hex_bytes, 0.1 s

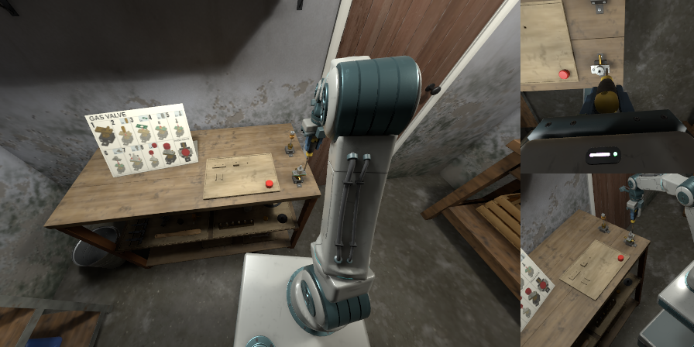R 211 471 538, 0 100 0, 99 0 16, 32. Camera 691, 0 77 64, 100 0 0

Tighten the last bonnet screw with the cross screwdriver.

7FC7F98018087F9ADCC9B
